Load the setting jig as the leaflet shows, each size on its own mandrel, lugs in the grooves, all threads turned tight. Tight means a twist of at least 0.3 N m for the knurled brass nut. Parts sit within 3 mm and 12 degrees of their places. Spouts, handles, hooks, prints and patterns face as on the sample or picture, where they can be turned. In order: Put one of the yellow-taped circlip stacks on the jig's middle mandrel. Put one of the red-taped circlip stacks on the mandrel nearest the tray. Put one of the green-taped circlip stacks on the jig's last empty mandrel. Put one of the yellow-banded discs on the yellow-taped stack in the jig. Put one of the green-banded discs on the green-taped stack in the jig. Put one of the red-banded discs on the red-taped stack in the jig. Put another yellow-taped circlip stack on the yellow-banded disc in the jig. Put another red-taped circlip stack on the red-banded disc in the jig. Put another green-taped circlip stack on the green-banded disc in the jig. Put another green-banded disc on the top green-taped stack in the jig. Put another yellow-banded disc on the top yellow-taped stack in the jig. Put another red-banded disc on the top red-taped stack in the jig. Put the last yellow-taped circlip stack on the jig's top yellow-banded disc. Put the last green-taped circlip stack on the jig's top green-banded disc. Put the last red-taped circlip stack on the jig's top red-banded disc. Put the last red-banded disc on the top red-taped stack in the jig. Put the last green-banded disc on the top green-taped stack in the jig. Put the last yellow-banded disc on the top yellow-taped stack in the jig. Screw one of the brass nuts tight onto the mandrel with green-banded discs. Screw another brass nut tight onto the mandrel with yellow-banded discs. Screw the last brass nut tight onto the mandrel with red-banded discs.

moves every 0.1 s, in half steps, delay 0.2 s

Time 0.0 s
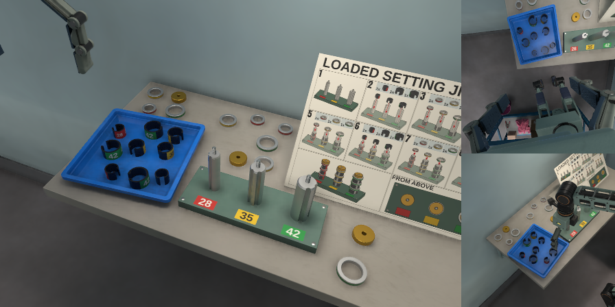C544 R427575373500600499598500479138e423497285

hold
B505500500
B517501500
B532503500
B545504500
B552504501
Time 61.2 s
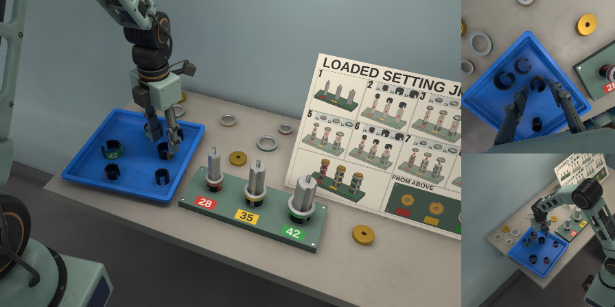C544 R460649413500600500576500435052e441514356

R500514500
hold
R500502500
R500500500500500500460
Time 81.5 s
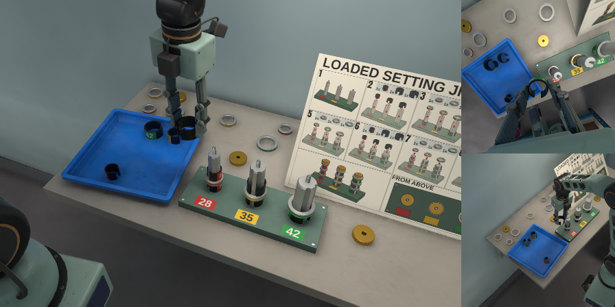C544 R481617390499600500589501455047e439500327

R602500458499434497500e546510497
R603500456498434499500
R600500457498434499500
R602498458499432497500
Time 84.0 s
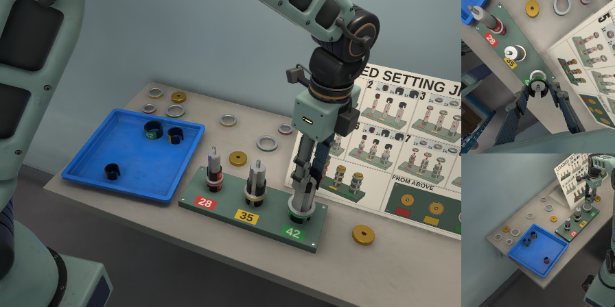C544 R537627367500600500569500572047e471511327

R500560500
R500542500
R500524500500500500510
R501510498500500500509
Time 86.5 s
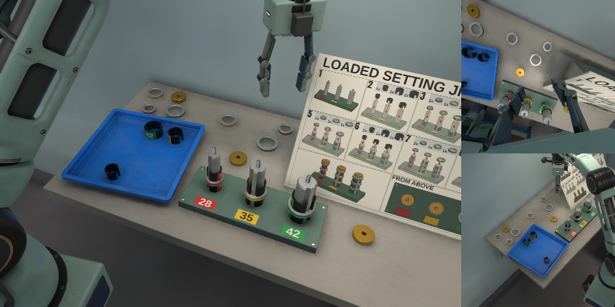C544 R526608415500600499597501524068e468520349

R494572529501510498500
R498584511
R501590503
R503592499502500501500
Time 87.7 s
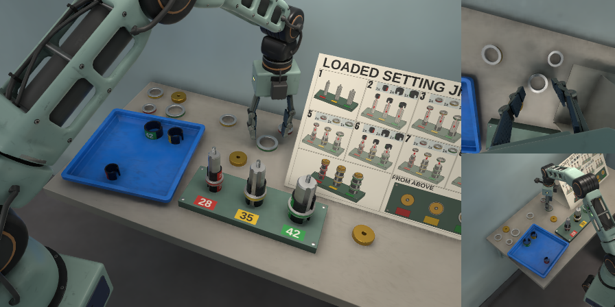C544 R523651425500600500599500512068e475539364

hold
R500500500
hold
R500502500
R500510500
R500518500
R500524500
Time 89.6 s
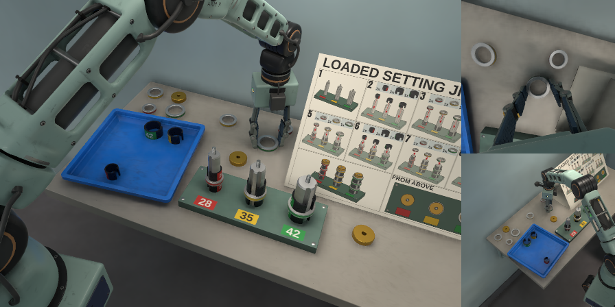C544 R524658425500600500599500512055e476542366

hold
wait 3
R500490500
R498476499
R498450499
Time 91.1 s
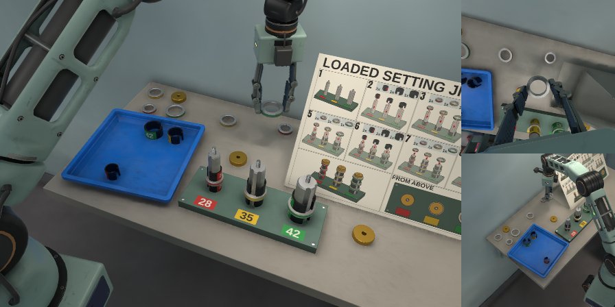C544 R523627425500600500599500512055e471530359

R517456420
R520478407
R523492402
R522498399
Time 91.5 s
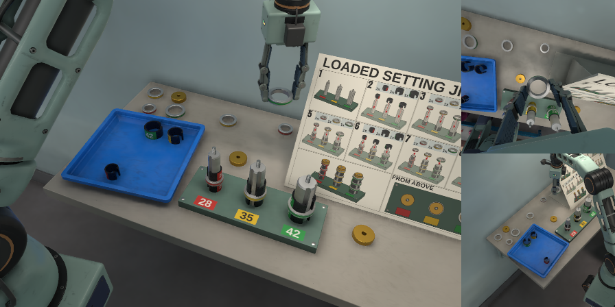C544 R526613415500600500599500512055e468520349

R522500399
R522504399
R523512402
R521526410
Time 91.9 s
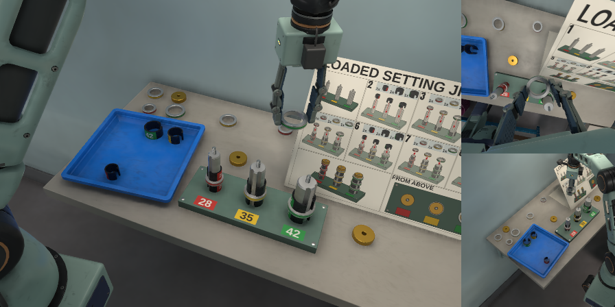C544 R531612391500600500599500512055e466513338

R517536420
R512534444
R508526467
R504524486
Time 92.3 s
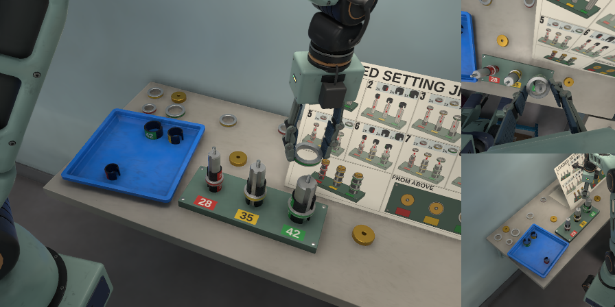C544 R536617371500600501599500512055e466510330

R502524497
R500520500
R500514500
R500508500
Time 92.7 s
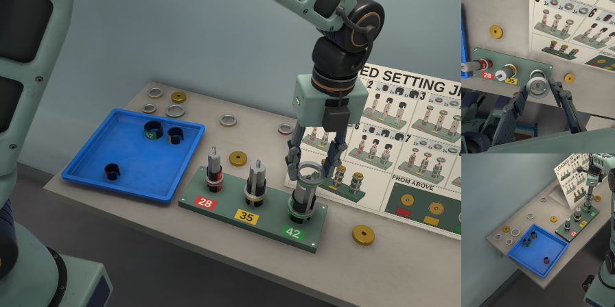C544 R537623367500600500599500512055e468511330

R500504500
hold
hold
R500504500
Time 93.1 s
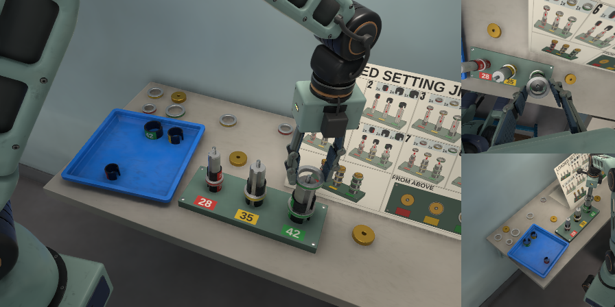C544 R537625367500600500599500512055e469511330

R498508499
R498512499
R500514500
R500522500
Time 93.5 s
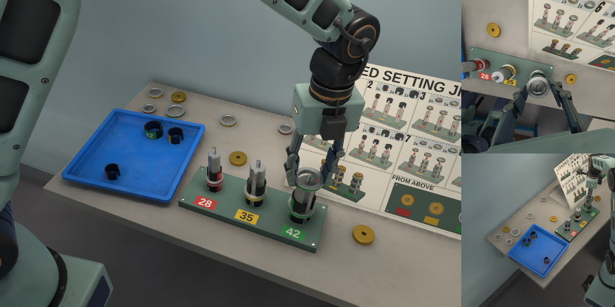C544 R537626367500600500599500512055e469511330

R500530500
R500536500
R500538500
R500528500
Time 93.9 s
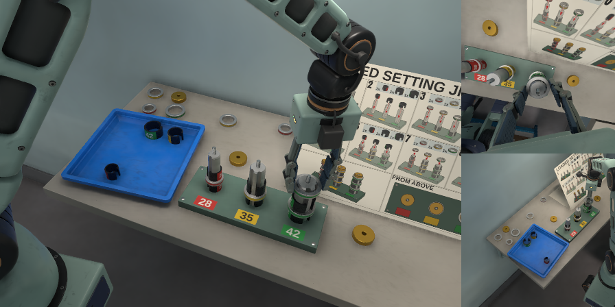C544 R537632367500600500599500512055e471513331

R500516500500500500510
hold
hold
hold
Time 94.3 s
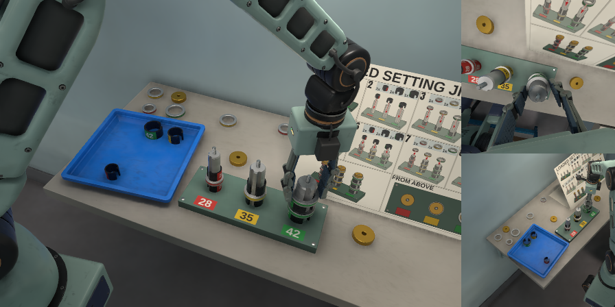C544 R536637367500600500599500512059e473515333

hold
hold
R500488500
R499472502
R497452505
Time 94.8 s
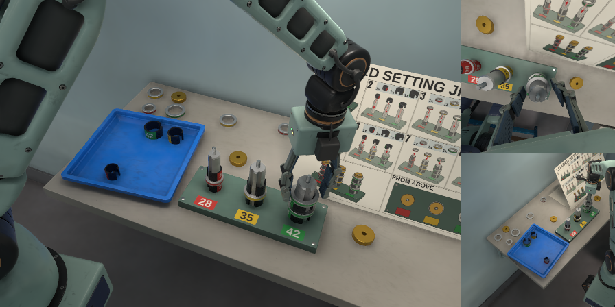C544 R537637367500600500599500512065e473515333

R493440512500500500495
R485450533
R474472556
R462490580
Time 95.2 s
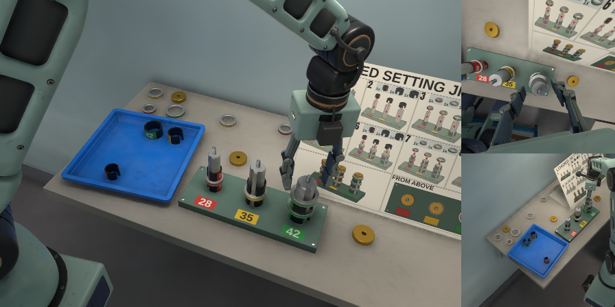C544 R536630368500600500599500512065e469512331

R456498595
R453502600
R454500601
R453500600
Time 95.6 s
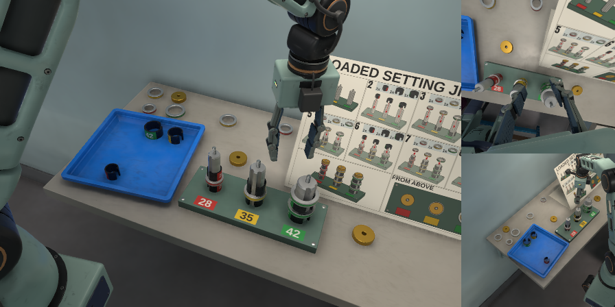C544 R528624384500600500599500512060e466512337

R452502602
R453510600
R455520596
R456536595
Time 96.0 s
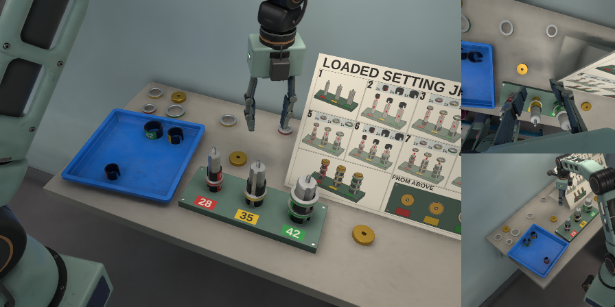C544 R518624406500600499599500512060e464516347

R459552589
R463564583
R463568578
R463570578
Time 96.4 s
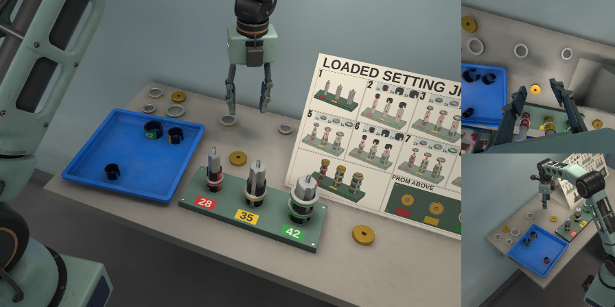C544 R508632426500600499599500512060e464525360

R467564571
R475548555
R484532535
R495518516
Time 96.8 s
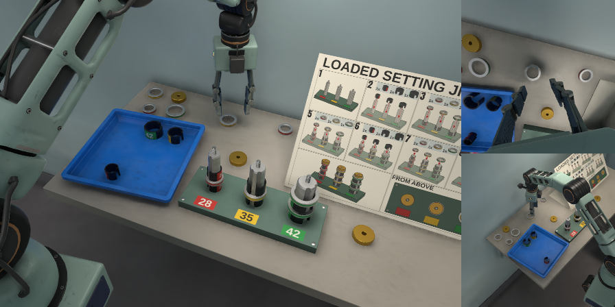C544 R501645441500600499599501512060e463539373

R500510504
hold
hold
R500500500
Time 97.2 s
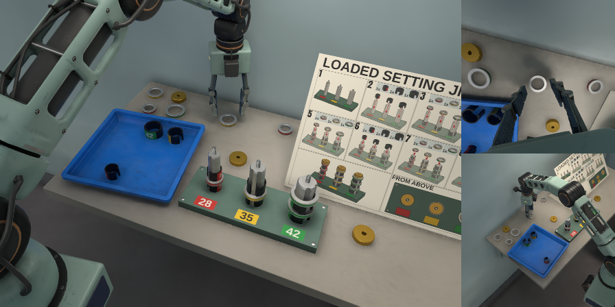C544 R498652448500600499599500512060e463544376

hold
R500502500
R500510500
R498518499
R498524499
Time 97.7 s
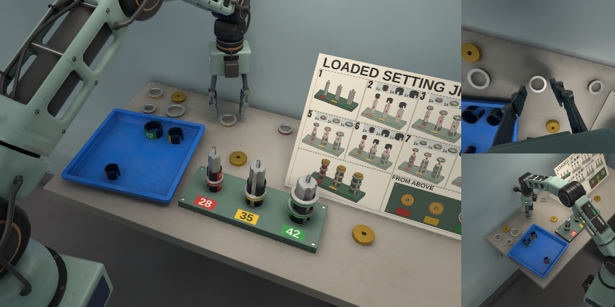C544 R498652448500600500599500512060e463544376

R500524500
R502518501
R502510501
R500504500
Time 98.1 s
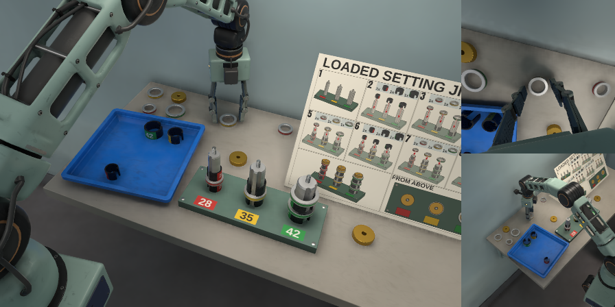C544 R498657447500600500599500512060e463546377

hold
hold
R500500500500500500460
R500500500500500500460
R500500500500500500460
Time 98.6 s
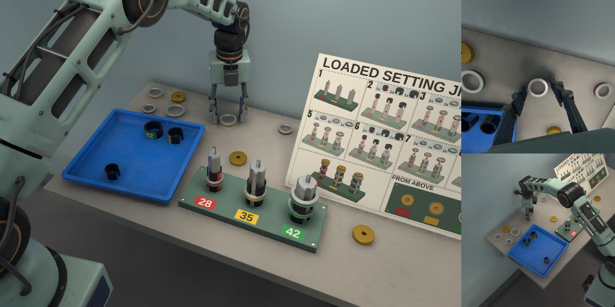C544 R498658447500600500599500512060e464547377

R500500500500500500460
R500500500500500500490
R500500500500500500490
R500500500500500500490
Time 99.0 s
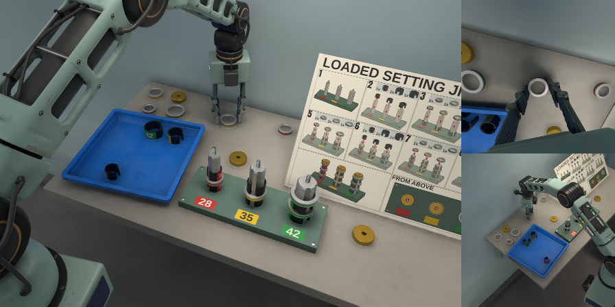C544 R498658447500600500599500512047e464547377

hold
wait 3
R499490497
R500476496
R504452481
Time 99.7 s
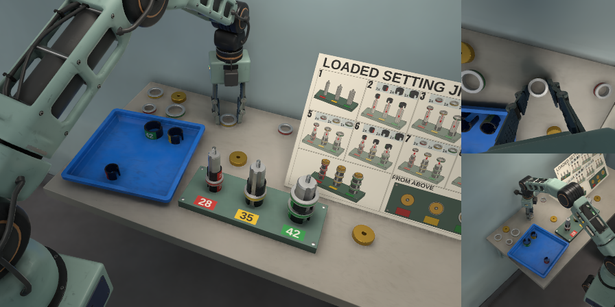C544 R498658447500600500599500512046e464547377

R508434463
R511424446
R513424435
R516426430
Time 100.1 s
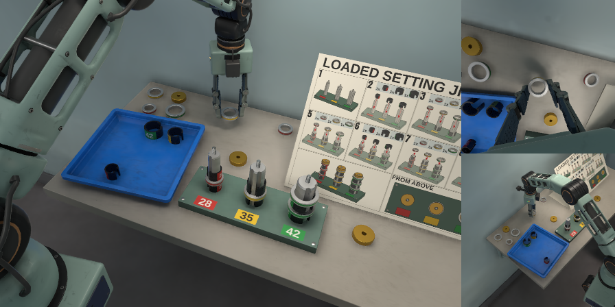C544 R499647442500600500599500512046e463539373

R515428428
R515430423
R516436421
R519448416
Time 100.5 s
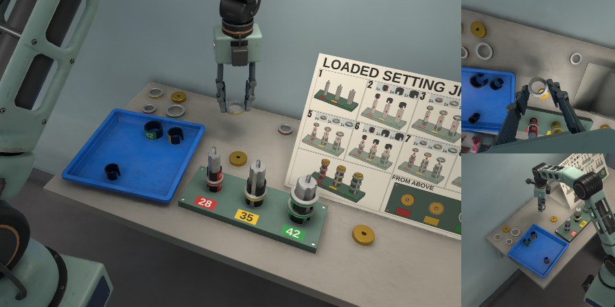C544 R502630427500600501599500512046e461523360

R519460409
R520476403
R521490401
R524498400
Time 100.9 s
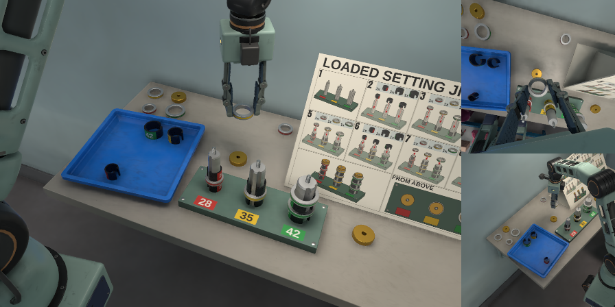C544 R506620408500600501599500512046e458512346

R520500403
R517500412
R515500423
R513502447
